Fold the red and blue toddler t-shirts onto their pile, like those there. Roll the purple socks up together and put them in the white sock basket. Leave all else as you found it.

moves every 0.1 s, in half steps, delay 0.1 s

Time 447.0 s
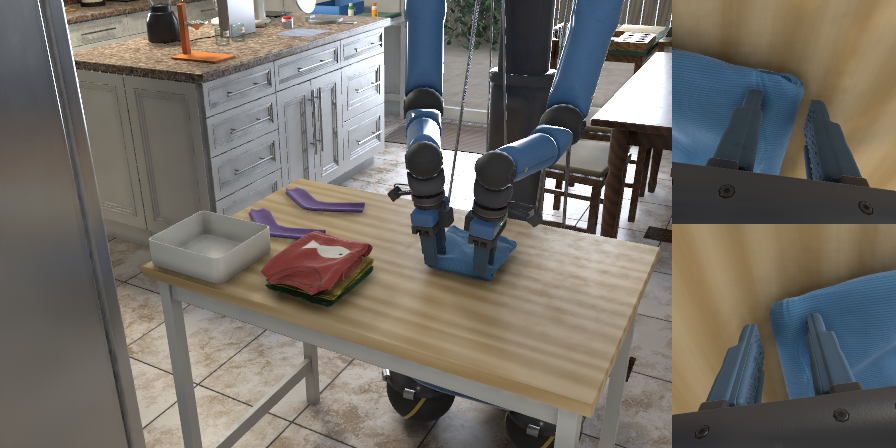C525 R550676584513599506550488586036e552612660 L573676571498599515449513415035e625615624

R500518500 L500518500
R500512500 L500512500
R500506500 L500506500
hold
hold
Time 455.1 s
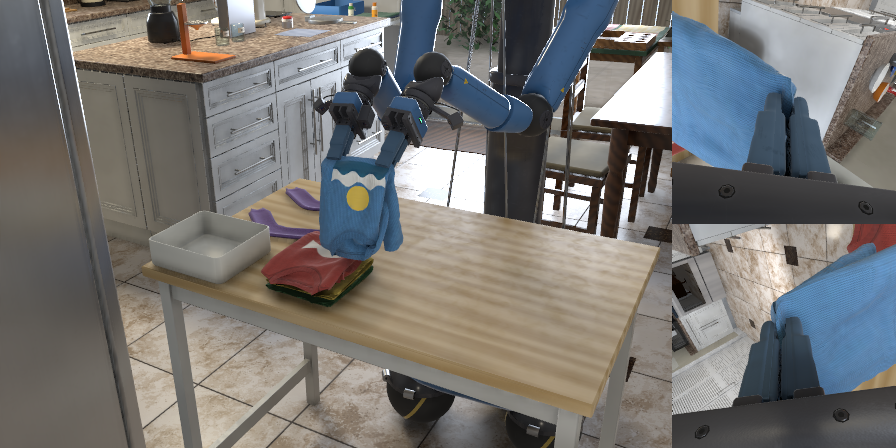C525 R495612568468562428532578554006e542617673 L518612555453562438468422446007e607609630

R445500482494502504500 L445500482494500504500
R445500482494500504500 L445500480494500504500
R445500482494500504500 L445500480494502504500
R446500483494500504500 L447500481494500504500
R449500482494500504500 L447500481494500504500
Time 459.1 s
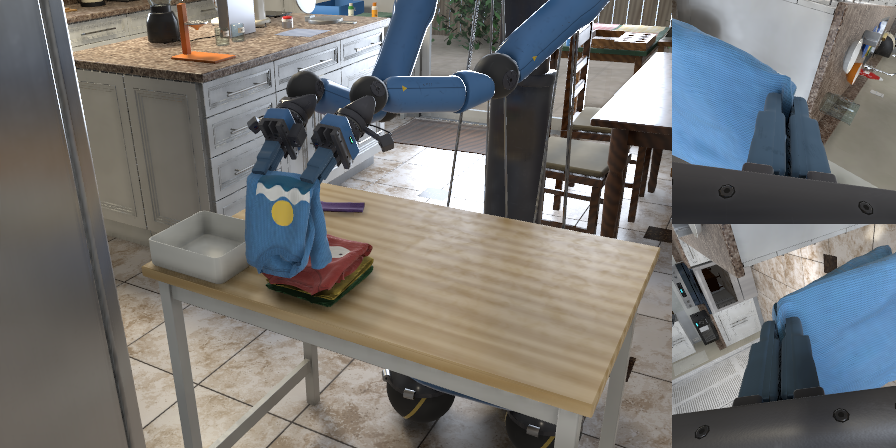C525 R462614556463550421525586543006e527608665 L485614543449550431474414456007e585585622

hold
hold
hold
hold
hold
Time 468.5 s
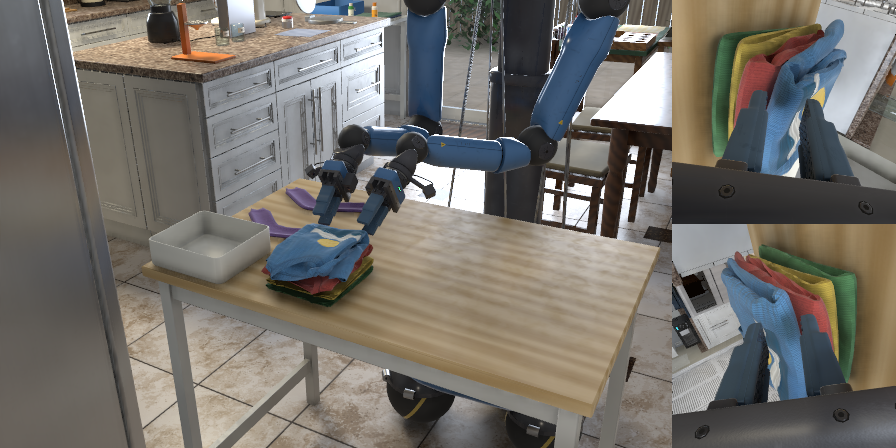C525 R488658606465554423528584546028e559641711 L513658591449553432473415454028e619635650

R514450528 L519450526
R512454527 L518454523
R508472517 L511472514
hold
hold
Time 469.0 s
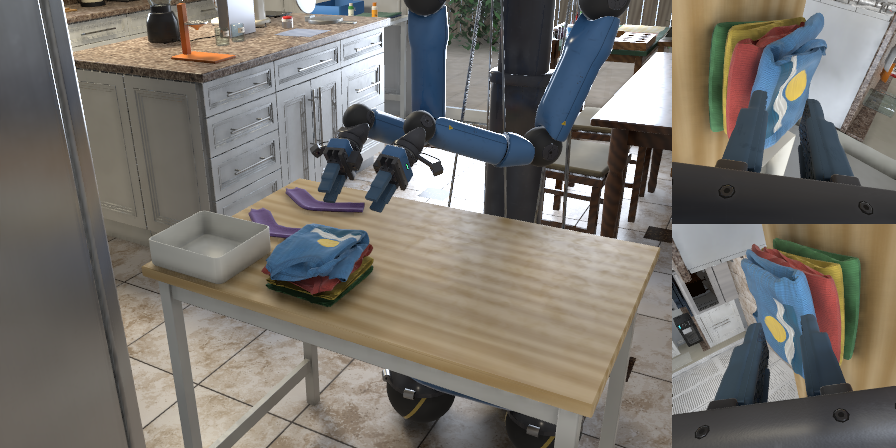C525 R491648612465554423528584546028e562641714 L517648597449553432473416454028e623636652

L498500499
R500498500
hold
hold
L500498500
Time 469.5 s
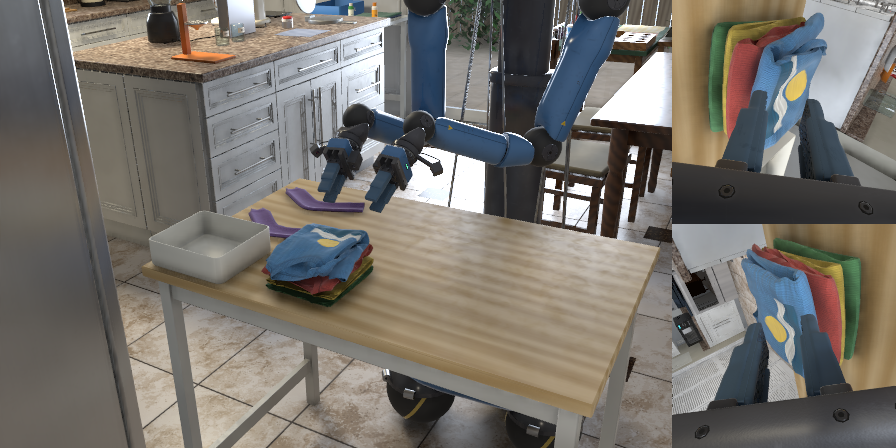C525 R491648612465554423528584546028e562641714 L517648597450553432473416454028e622636652

L500498500
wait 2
R500496500 L500494500
R500484500e500484500 L500484500e500484500
R500468500e500466500 L500468500e500466500
R500454500e500458500 L500454500e500456500
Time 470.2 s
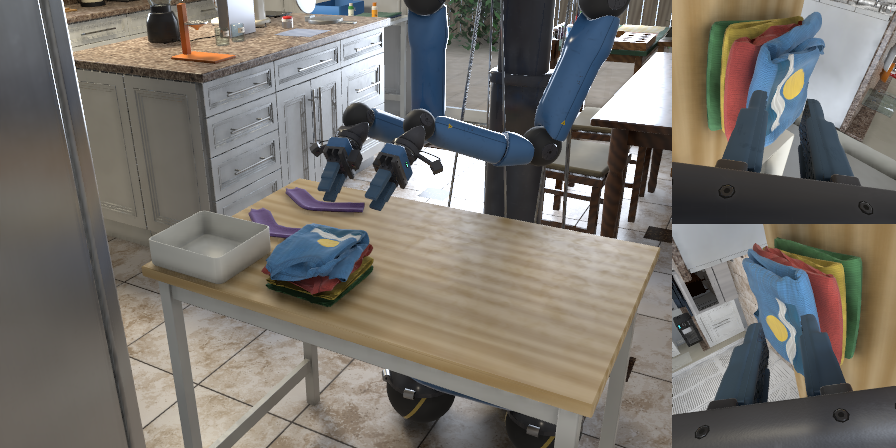C525 R491646612465554423528584546028e562640714 L517646597450553432473416454028e622635652

R502448501e499458497 L502448501e498458499
R502452501e498460499 L502452501e498458499
R500460500e500460500 L500460500e498460499
R500462500e500460500 L500462500e500460500
R500460500e500460500 L500460500e500460500
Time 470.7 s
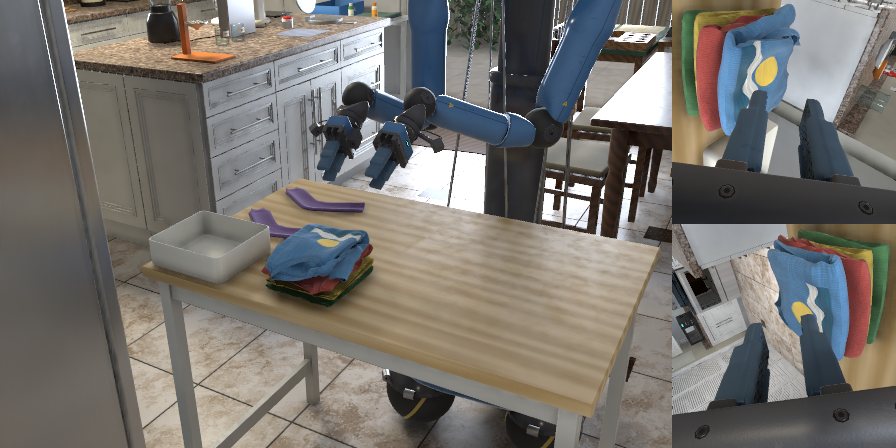C525 R491634612465554423528584546028e562628714 L517633597450553432473416454028e622623652

R500460500e500460500 L500462500e500460500
R500470500e503460503 L500470500e502460501
R500486500e503474503 Le502474501
hold
L500500500
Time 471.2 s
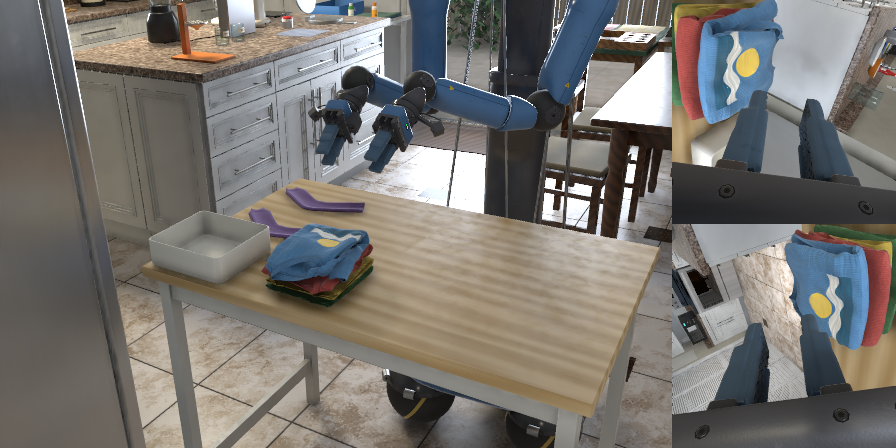C525 R491625612465554423528584546028e562618714 L517625597450553432473416454028e622613652

hold
hold
hold
B499495500
B498486500
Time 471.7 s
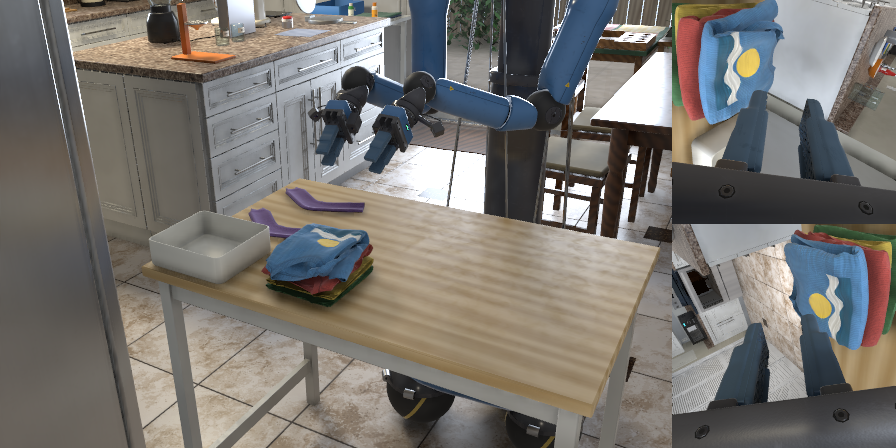C525 R491625612465554423528584546028e562618714 L517625597450553432473416454028e622613652

B496475500
R493502506500500500500 B495467500
B494460500
B494456500
B493455500
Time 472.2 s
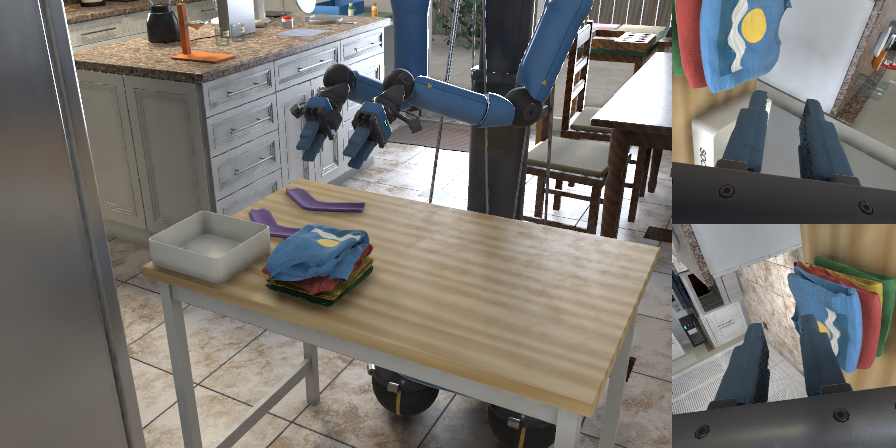C525 R476626624465554423527584546028e547618726 L501625609449553432473415454028e607613663

B494457501
B494462501
B495468500
B496477500
B498487500
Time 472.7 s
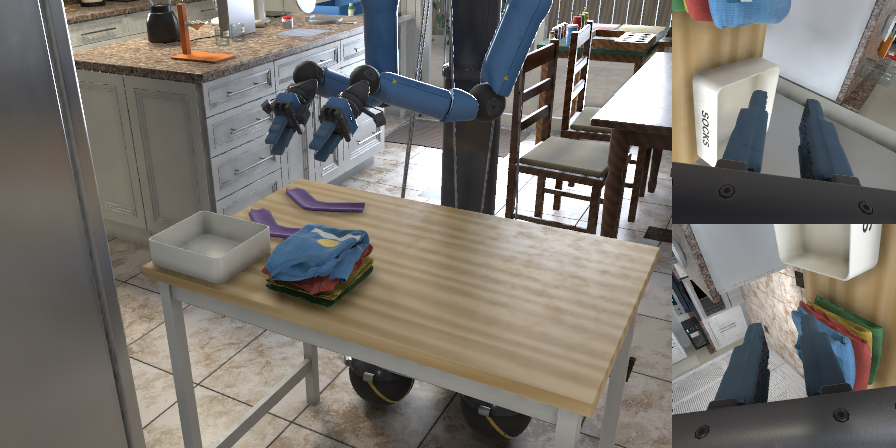C525 R460626635465554423528584546028e533618737 L486625620450553432473415454028e593613674

hold
hold
R502508505500514491500 L508508497509490504500 B500500500
R494518517499526482500 L504520502515480505500
R489524524499530478500 L497524507518476504500
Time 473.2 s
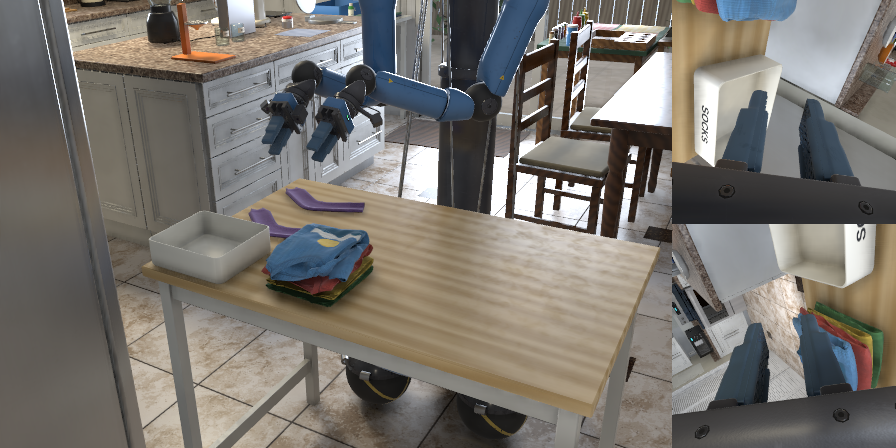C525 R459627637462555426534583544028e530618739 L486627621452555432477417449028e590613676

R489526526499532478500 L496522509520476504500
R490524522501532478500 L499522506520476504500
R494522519501530478500 L505524502520476504500
R496520518501530478500 L505522502519476506500
R494522519501532478500 L505522504519476506500
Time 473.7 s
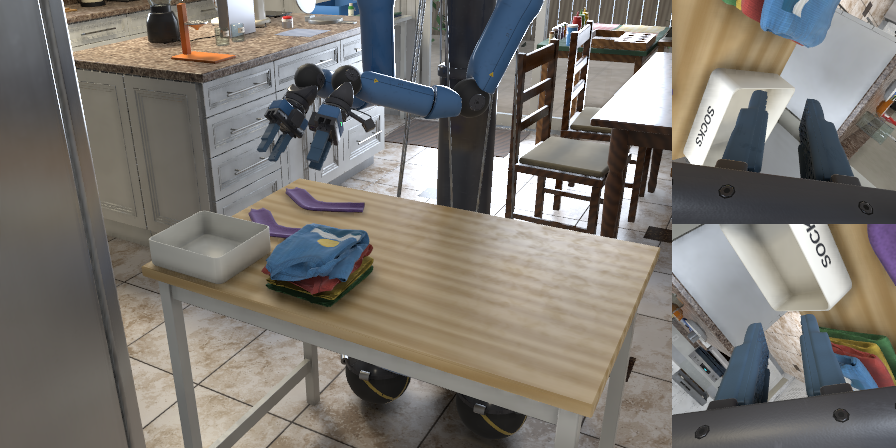C525 R456634644454564438562573529028e531618741 L485633623465566433494427431028e583611676

R491522520499532478500 L502522505520476504500
R492524523499530478503 L500524504520476504500
R492524523501530478500 L500524504520478504500
R493522521500530480500 L503522503520478504500
R494520519498532479500 L503522503520476504500
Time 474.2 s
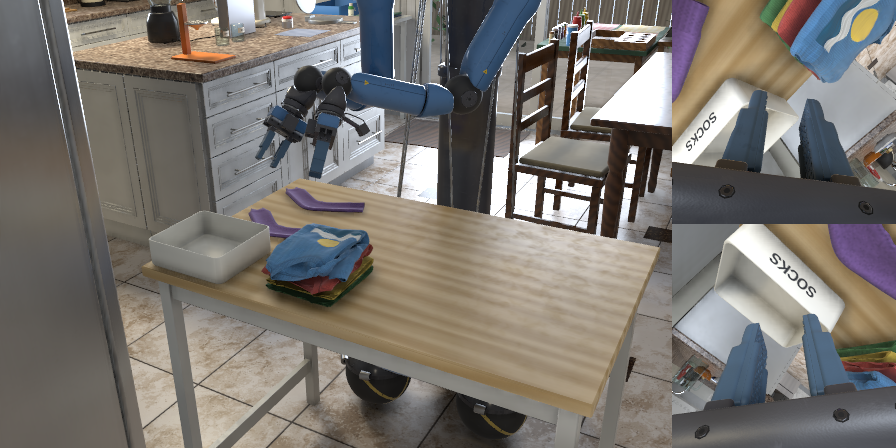C525 R454641650452574453582556505031e529618739 L486640624477577441516443419028e577607674

R494522519499532478500 L503522503519476506500
R493524521501530478500 L502522505519476506500
R492524523501530478500 L500522504520476504500
R492522523499530478500 L502522505520476504500
R493522521499530478500 L503522503520478504500
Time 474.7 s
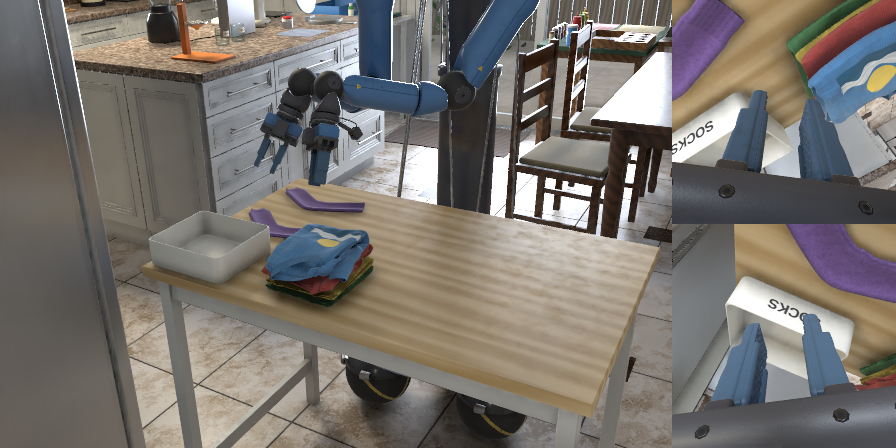C525 R452646655456583465590540481031e527619736 L486646625485586451536458417028e573605672

R494522519501532478500 L503522503519478506500
R493522521501532478500 L503524503517476506500
R493522521501530478500 L502522505520476504500
R493522521501530478500 L502522505520476504500
R491522520498530479500 L502524505520476504500
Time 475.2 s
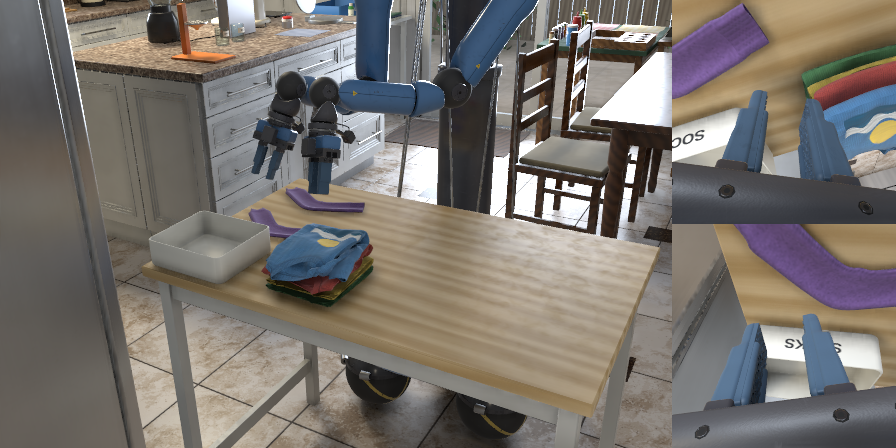C525 R450653661465591476587521455031e524619732 L487652626490593464556476421028e570602669

R493522521499530478500 L500522504519476506500
R493522521501530478500 L501520503519478506500
R494522519501530478503 L503522503519478506500
R493522521499532478500 L503524503520476504500
R493522521498532479500 L502524505520476504500
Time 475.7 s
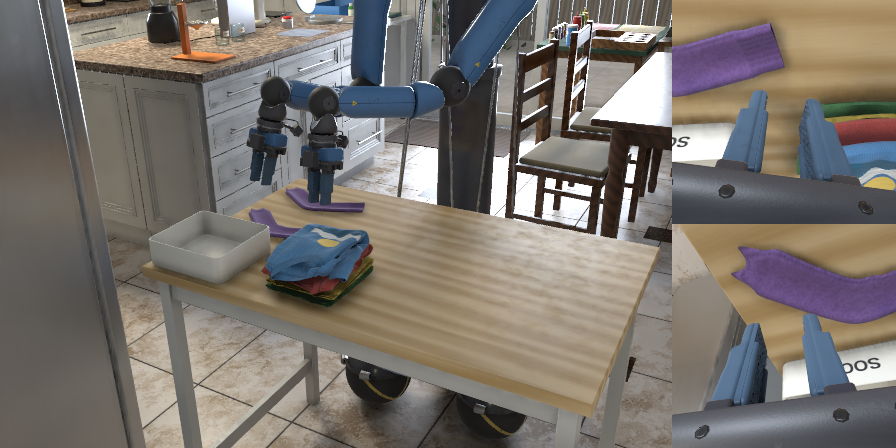C525 R448659666479597484572504431031e519618728 L487659627492598480574492433028e568600665

R493522521500530480500 L502522505519476506500
R493522521501530478500 L503522503519476506500
R493522521499530478500 L503522503520476504500
R493522521499530478500 L502522505520478504500
R493522521501530478500 L502522505517478506500
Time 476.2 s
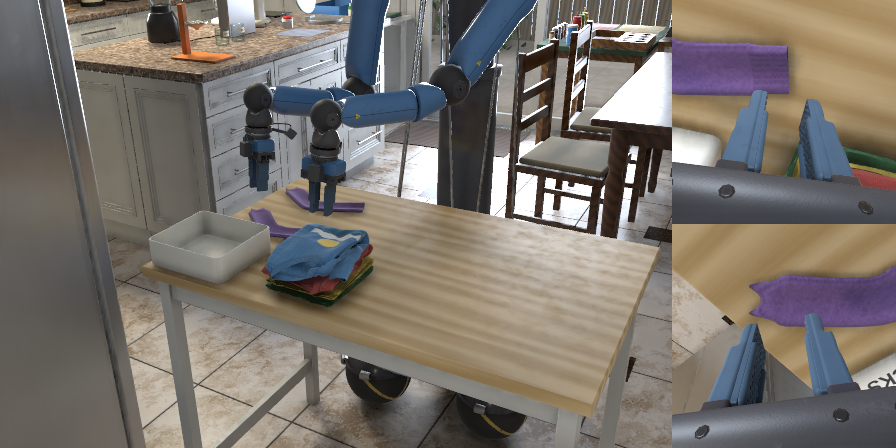C525 R446666672495599487549491413034e514618726 L488666628490599496587507452028e567599661

R494520519500528480500 L503520503517478506500
R497512512499518488500 L502512501512486503500
R498502504
hold
hold
hold
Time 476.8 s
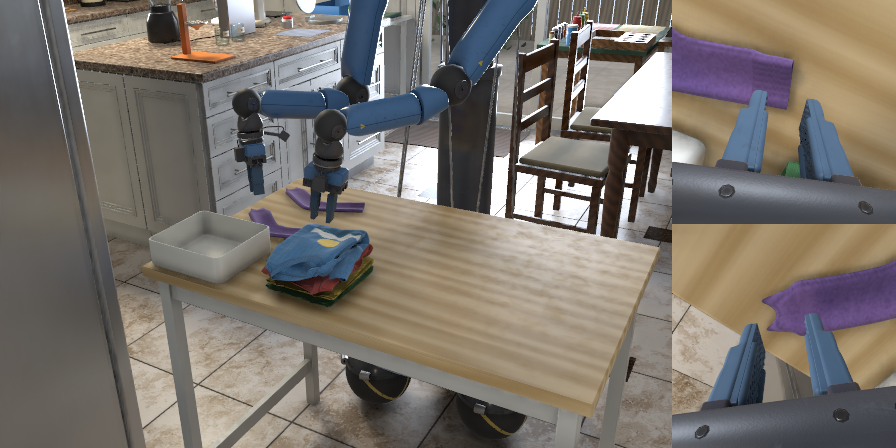C525 R445669675505599486532486406034e510617725 L488669629487599505592514464028e567598658

hold
R498518499504502500500 L495520506499498497500
R497536497508504501500 L489538510498494495497
R499540497509506504500 L490538509496494494500
R499534497509506504500 L491530505496494494500
R500526500 L497524503
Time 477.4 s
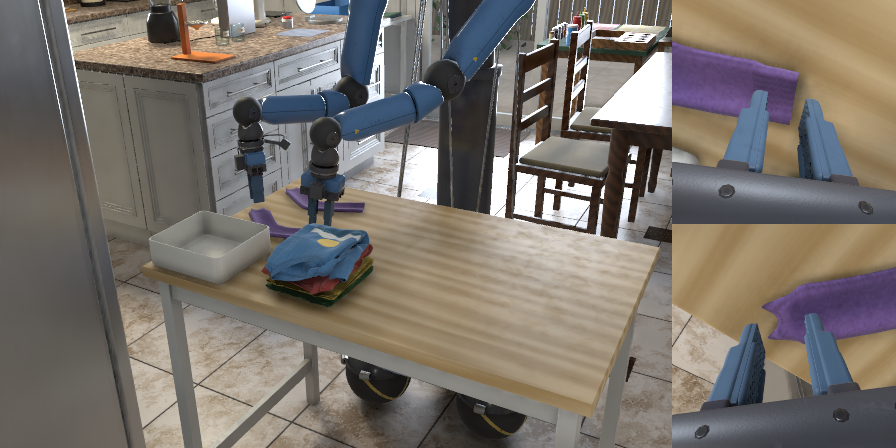C525 R445675675503600491529491405034e510617724 L486675630490599503594510467025e563594658

R500518500 L500518500
R500516500 L502516501
R500514500 L502514501
R500510500 L500510500
R500506500 L500506500
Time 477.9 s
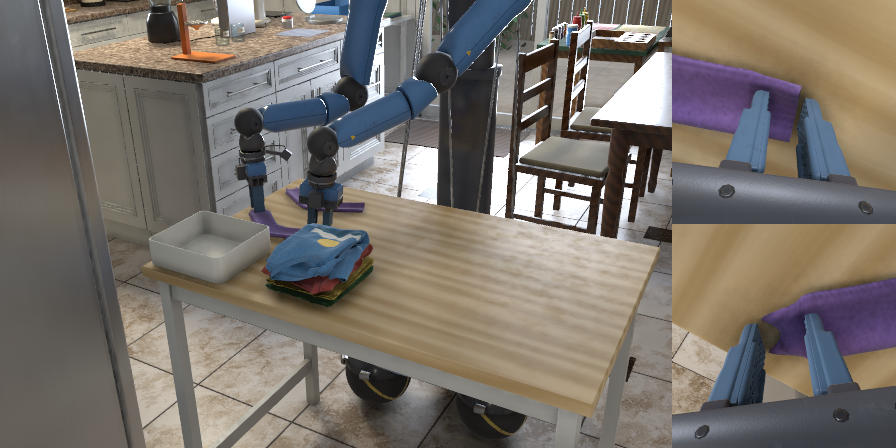C525 R445681675502600493528493404034e509617723 L486681631492600502594509468025e558589657

L500504500
hold
hold
R500502500500500500494 L500502500500500500497
hold
hold
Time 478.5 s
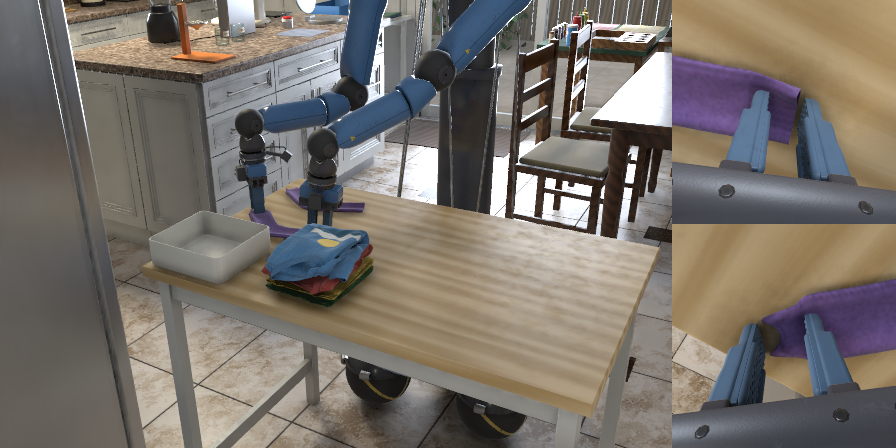C525 R445681675502600494528493404034e509617723 L486681631492600502594509468025e558589657

hold
hold
hold
R501502498500500500495 L500502500500500500496
L499502502
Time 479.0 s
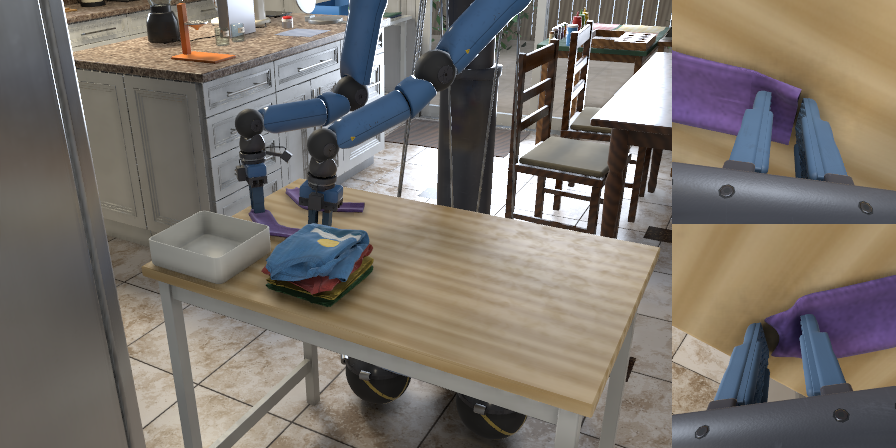C525 R444682675502600493528493404024e510617723 L486682631492600502594509468018e558589657

R502502496500500500495 L497502501500500500496
R502502495 L495502502
R502502495500500500495 L495502502500500500496
R501502494
R500502496501500498496 L497502501500500500497
